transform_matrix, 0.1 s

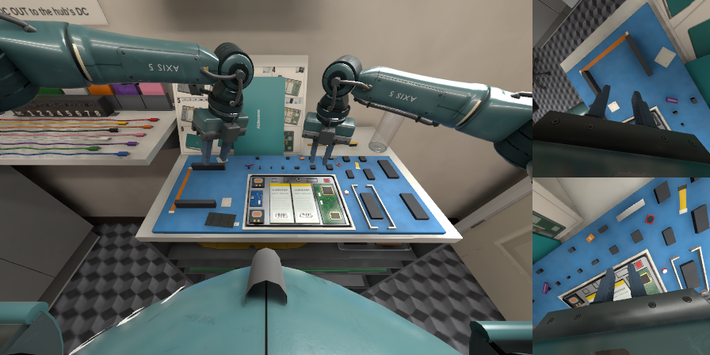R 492 -146 73, 1 0 -100, -30 -95 0, 23. L 457 130 106, -6 34 -94, 66 -70 -29, 39. Base. Head 0 46. Camera 110 1 390, 70 0 -72, 0 -100 0
right matrix: 0.954 -0.299 0.007 0.492 -0.299 -0.954 -0.001 -0.146 0.007 -0.001 -1.000 0.073; gripper: 0.023
left matrix: 0.751 0.657 -0.062 0.457 0.636 -0.695 0.336 0.130 0.178 -0.292 -0.940 0.106; gripper: 0.039
base: 0.000 0.000 0.000
head: 0.000 0.799

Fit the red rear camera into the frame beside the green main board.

right matrix: 0.815 -0.580 0.008 0.520 -0.580 -0.815 -0.003 -0.203 0.008 -0.002 -1.000 0.071
left matrix: 0.752 0.657 -0.061 0.487 0.635 -0.696 0.334 0.099 0.177 -0.290 -0.941 0.109
